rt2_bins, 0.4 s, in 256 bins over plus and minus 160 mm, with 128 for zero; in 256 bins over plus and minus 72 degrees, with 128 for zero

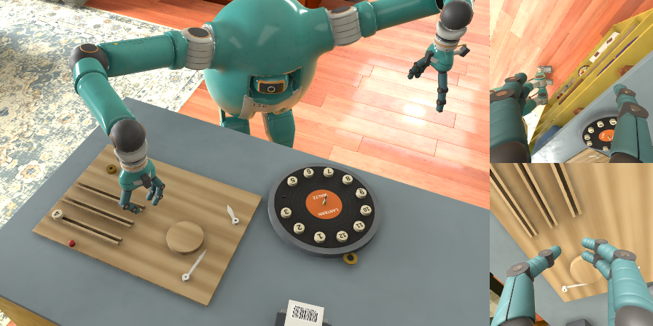R 510 -447 95, 2 -3 -100, -52 85 -4, 30, tips 0 -24 145, 12 23 147, -12 23 147. L 370 382 186, 0 0 -100, 100 -2 0, 126, tips 0 75 145, 12 -74 147, -12 -74 146. Base. Camera 1195 -354 986, -64 16 -75, 24 97 0

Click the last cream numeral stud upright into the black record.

0 102 40 128 129 129 145 194 128 128 128 128 128 128 128 128 128 128 128 128 128 128 128 0 128 128 128 128 128 128 128 128 128 128 128 128
